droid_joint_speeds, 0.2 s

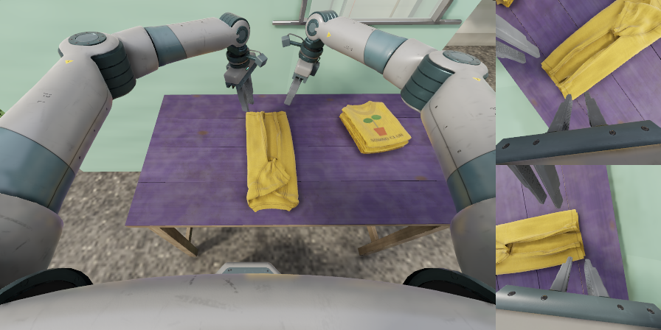R joints 80 23 -85 58 -89 79 -38, 769 -159 98, -1 19 -98, 95 -30 -7, 30. L joints 84 10 -94 62 93 -76 -66, 730 -1 104, -1 -15 -99, -89 46 -6, 30. Torso joints 739. Base. Head 0 58. Camera 127 -1 650, 53 0 -85, 0 -100 0

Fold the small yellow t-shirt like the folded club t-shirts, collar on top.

[-0.08, -0.08, -0.04, -0.09, -0.07, -0.09, -0.40, 0.77, -0.11, -0.18, 0.03, -0.49, -0.01, 0.04, 0.30, 0.76, 0.000, 0.000, 0.000, 0.00, 0.00, 0.00]
